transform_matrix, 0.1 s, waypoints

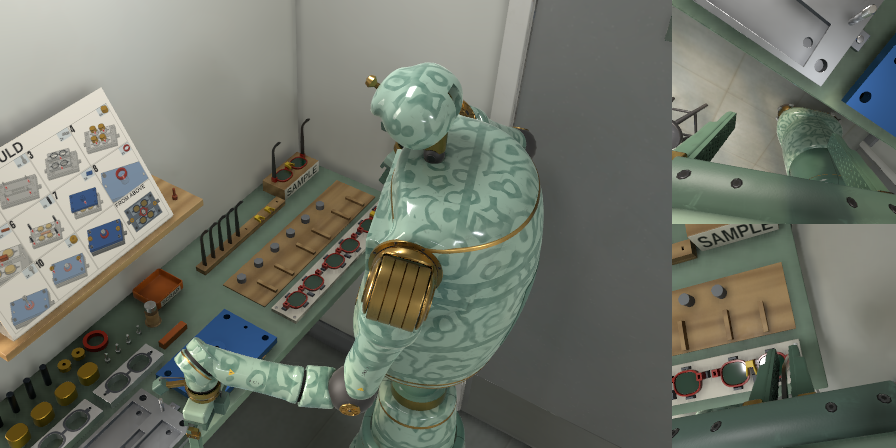R 212 -612 929, 40 -14 -91, -33 -94 0, 13. L 387 263 910, 0 0 -100, 0 -100 0, 110. Base. Camera -93 1138 2321, 18 -73 -66, -97 -26 1
right matrix: 0.857 -0.330 0.396 0.212 -0.299 -0.944 -0.138 -0.612 0.419 0.000 -0.908 0.929; gripper: 0.013
left matrix: 1.000 0.000 -0.001 0.387 0.000 -1.000 0.000 0.263 -0.001 0.000 -1.000 0.910; gripper: 0.110
base: 0.000 0.000 0.000

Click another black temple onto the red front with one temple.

right matrix: 0.860 -0.323 0.396 0.228 -0.292 -0.946 -0.138 -0.616 0.419 0.003 -0.908 0.943
left matrix: 1.000 0.000 -0.001 0.387 0.000 -1.000 -0.001 0.264 -0.001 0.001 -1.000 0.910
